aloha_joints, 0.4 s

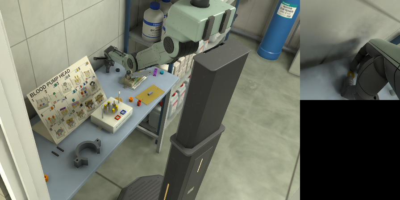R joints 9 40 32 -25 -40 42, 793 -154 -3, 2 -1 -100, 81 -58 3, 9, tips 22 36 129, 23 76 130, 8 52 89, -13 49 80. Torso joints 784. Base. Camera -556 806 1257, 50 -54 -68, -66 -75 10
[0.159, 0.701, 0.560, -0.444, -0.691, 0.726, 0.08, 0.022, 0.036, 0.129, 0.023, 0.076, 0.130, 0.008, 0.052, 0.089, -0.013, 0.049, 0.080, 0.784, 0.000, 0.000, 0.000]

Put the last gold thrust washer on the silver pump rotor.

[0.159, 0.710, 0.535, -0.452, -0.678, 0.736, 0.03, 0.022, 0.039, 0.129, 0.024, 0.069, 0.131, 0.008, 0.053, 0.089, -0.013, 0.049, 0.079, 0.784, 0.000, 0.000, 0.000]
